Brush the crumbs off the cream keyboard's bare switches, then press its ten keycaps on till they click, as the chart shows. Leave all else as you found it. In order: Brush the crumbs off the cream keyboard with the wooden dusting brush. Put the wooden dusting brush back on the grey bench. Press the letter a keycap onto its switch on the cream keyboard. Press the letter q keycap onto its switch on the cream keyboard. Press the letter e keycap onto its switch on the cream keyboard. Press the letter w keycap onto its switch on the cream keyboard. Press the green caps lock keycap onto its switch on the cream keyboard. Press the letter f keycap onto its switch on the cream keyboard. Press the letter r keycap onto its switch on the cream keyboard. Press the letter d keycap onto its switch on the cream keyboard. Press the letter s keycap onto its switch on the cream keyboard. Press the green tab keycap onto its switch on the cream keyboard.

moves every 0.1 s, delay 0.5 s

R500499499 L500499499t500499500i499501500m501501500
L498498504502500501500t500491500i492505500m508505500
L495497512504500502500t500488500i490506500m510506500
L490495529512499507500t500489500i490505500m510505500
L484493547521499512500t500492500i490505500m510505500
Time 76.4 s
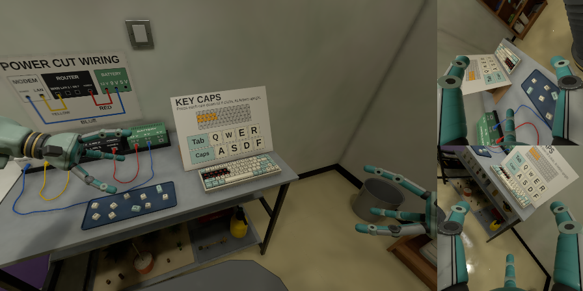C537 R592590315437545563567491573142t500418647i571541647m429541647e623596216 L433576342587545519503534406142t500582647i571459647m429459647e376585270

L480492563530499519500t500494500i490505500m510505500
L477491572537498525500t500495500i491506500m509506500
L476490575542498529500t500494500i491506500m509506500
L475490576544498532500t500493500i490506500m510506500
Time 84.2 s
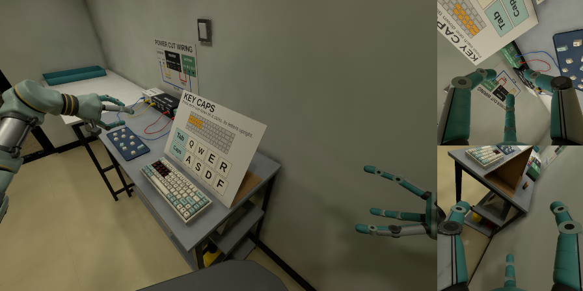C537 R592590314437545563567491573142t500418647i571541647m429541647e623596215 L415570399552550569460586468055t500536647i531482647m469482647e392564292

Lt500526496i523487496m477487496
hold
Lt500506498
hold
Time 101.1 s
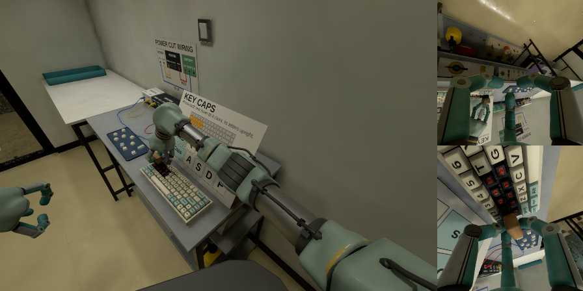C537 R441613389463589527408460506014t500487644i521512646m493496641e514576327 L389596317490584554402501481025t500521633i518490633m483490633e354560230

R505494498
R507495489
R513496483
R520497478
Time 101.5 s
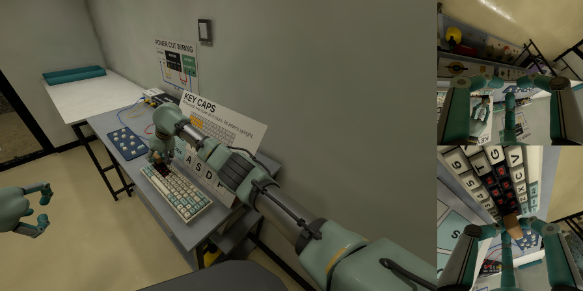C537 R441613389463589527408460506014t500487644i521512646m493496641e514576327 L389596317490584554402501481025t500521633i518490633m483490633e354560230

R522497476
R521500485
R516504494
R504505494
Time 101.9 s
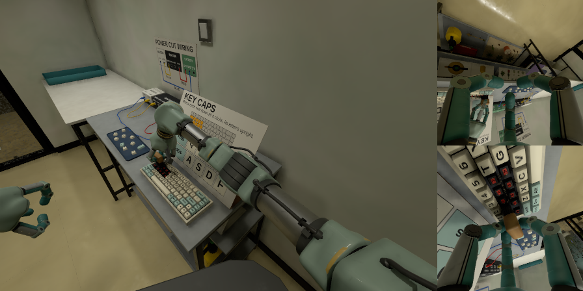C537 R443612387463589527408460506014t500487644i521511646m493496641e516578327 L389596317490584554402501481025t500521633i518490633m483490633e354560229

R493502489t501510495m525503484
R499500496
R508500505
R505500503
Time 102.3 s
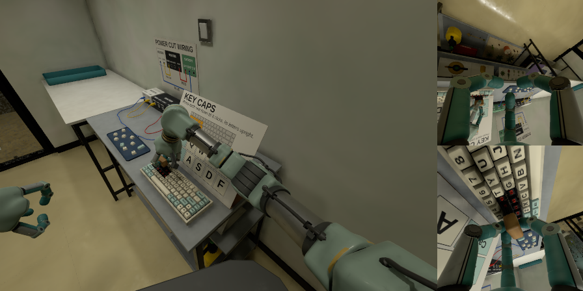C537 R448612382463589527408460506014t500487644i521511646m493496641e522584327 L389596317490584554402501481025t500521633i518490633m483490633e354560230

R496500494
R498500496
R506500504
R505500502
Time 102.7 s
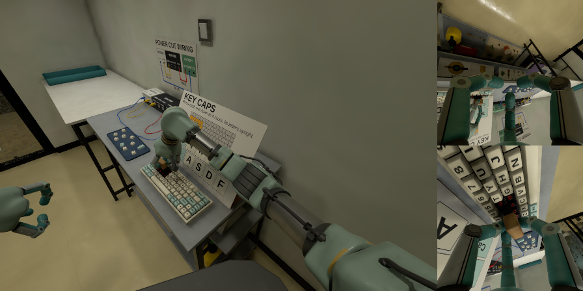C537 R448613381463589527408460506014t500487644i521511646m493496641e524586327 L389596317490584554402501481025t500521633i518490633m483490633e354560230

R496500494
R496500493
R501500500
R507500505
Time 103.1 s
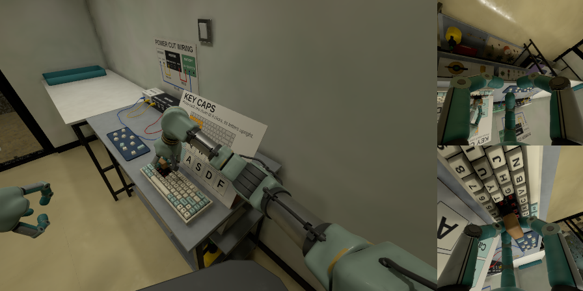C537 R448613381463589527408460506014t500487644i521511646m493496641e524585327 L389596317490584554402501481025t500521633i518490633m483490633e354560230

hold
hold
Rt501509496i470478478
R502500500
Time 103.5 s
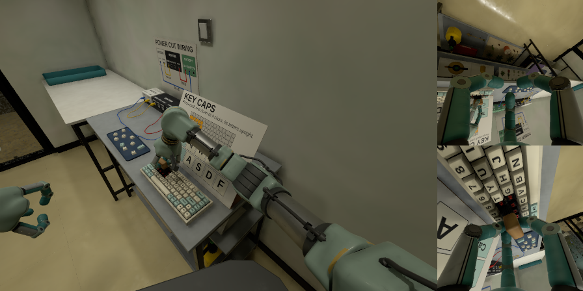C537 R447613381463589527408460506014t500487644i522511646m494496641e523586327 L389596317490584554402501481025t500521633i518490633m483490633e354560230

hold
R501499499
R498496496
R494494492
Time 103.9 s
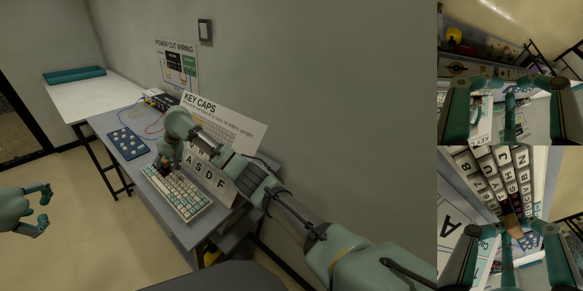C537 R449613382463589526408460506014t500487644i521511646m493496641e524585328 L389596317490584554402501481025t500521633i518490633m483490633e354560230

R487497485
R484501483
R495503493
R507502505
R504500501
R495500493
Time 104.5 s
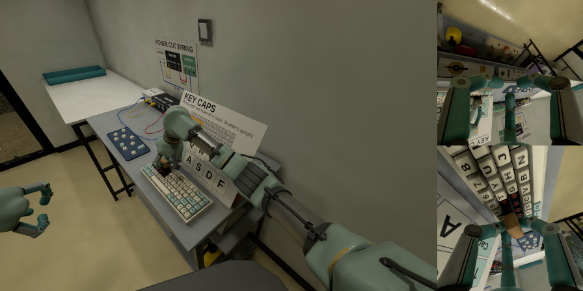C537 R448613381463589526408461506014t500487644i522511646m493496641e523585327 L389596317490584554402501481025t500521633i518490633m483490633e354560229

R498500496
R507500505
R504500502
R496500493
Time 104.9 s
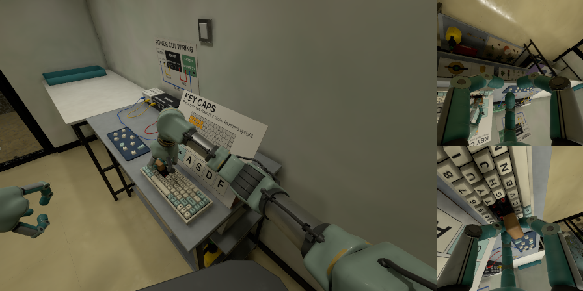C537 R446613380463589527408460506014t500487644i521511646m493496641e523586327 L389596317490584554402501481025t500521633i518490633m483490633e354560230

R499500496
R507500504
R505501503
R498501496
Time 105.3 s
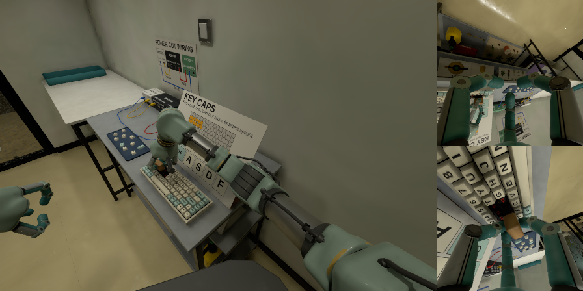C537 R445613379463589527408460506014t500487644i521511646m493496641e522586327 L389596317490584554402501481025t500521633i518490633m483490633e354560230

R496498494
R502495496
R510494495
R515495491t501509496i470479477m525504484
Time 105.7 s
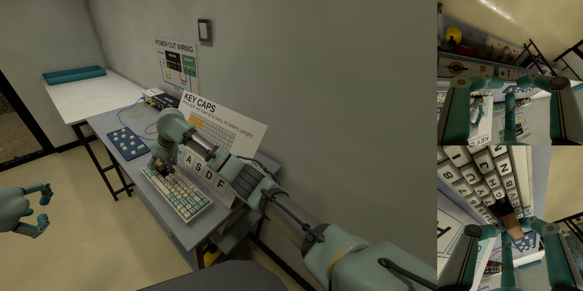C537 R446613379463589527408460506014t500487644i521511646m493496641e523586327 L389596317490584554402501481025t500521633i518490633m483490633e354560230

R510499486
R503504487
R505504497
R510502507
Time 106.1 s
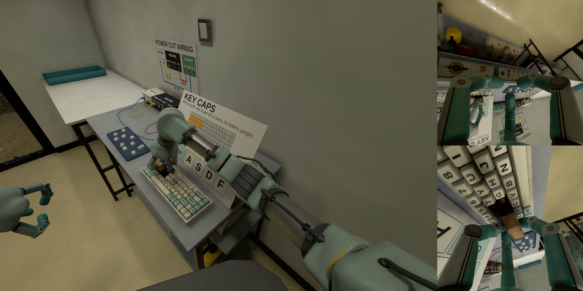C537 R445613378463589527408461506014t500487644i521511646m493496641e523586327 L389596317490584554402501481025t500521633i518490633m483490633e354560230

R504500501
R495500493
R499500496
R507500505
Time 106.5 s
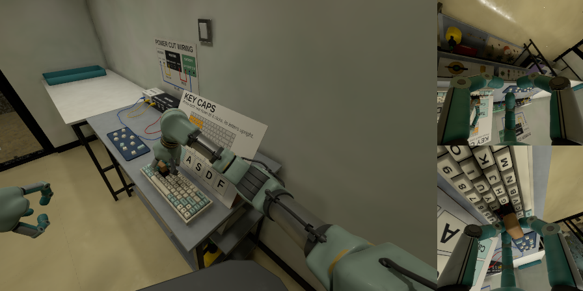C537 R448613375463589527408460506014t500487644i521511646m493496641e525588327 L389596317490584554402501481025t500521633i518490633m483490633e354560229

R504500502
R495500494
R499500496
R507500505
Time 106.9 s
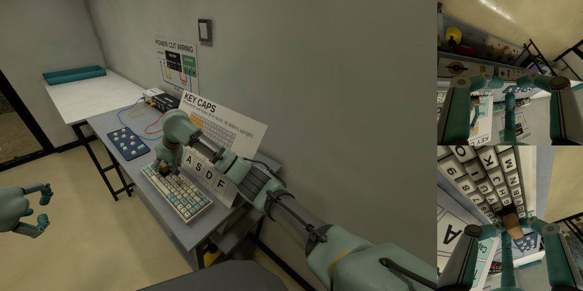C537 R448613375463589527408460506014t500487644i521512646m493496641e525588327 L389596317490584554402501481025t500521633i518490633m483490633e354560230

R505501502
R497501495
R497497495
R505494502
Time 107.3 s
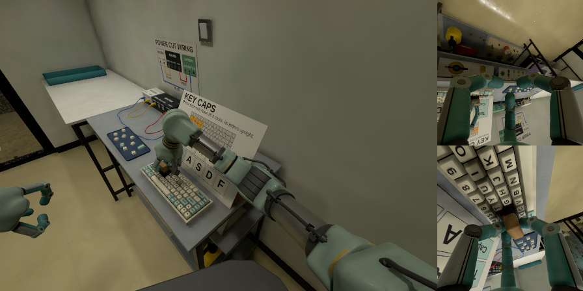C537 R448613376463589527408460506014t500487644i521512646m493496640e525588327 L389596317490584554402501481025t500521633i518490633m483490633e354560230

R515497513
R519501516
R508503505
R496501493
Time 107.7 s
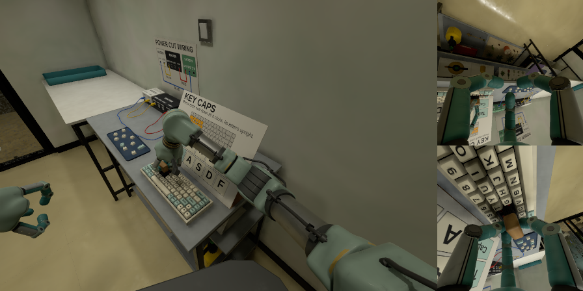C537 R448613376463589527408460506014t500487644i521512646m493496640e526588327 L389596317490584554402501481025t500521633i518490633m483490633e354560230

R499500497
R507500505
R504500502
R495500493
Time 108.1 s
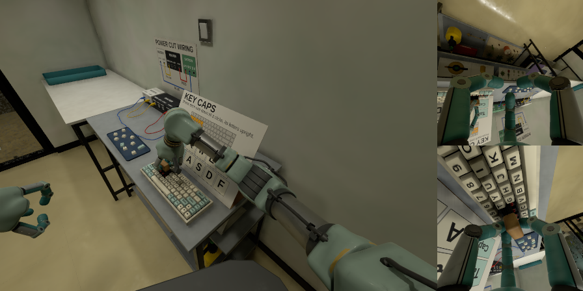C537 R452613379463589527408461506014t500487644i521512646m493496640e528587328 L389596317490584554402501481025t500521633i518490633m483490633e354560229

R498500496
R507500504
R504500502
R496500494
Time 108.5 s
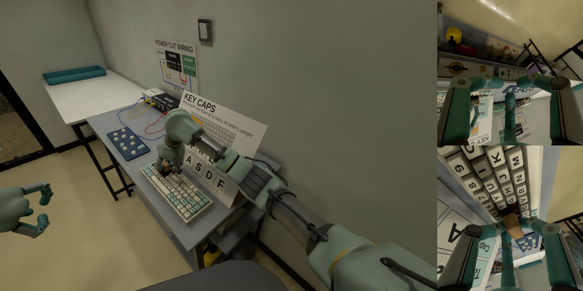C537 R452613379463589527408461506014t500487644i521512646m493496640e529587328 L389596317490584554402501481025t500521633i518490633m483490633e354560230

R495500494
R502499500
R507495504
R506488504
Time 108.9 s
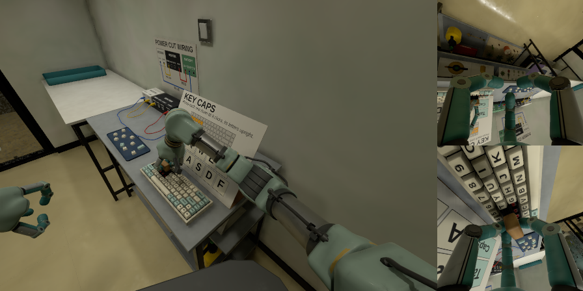C537 R452613379463589527408460506014t500487644i521512646m493496640e529587328 L389596317490584554402501481025t500521633i518490633m483490633e354560230

R496477500
R486468496
R476464493
R471466491
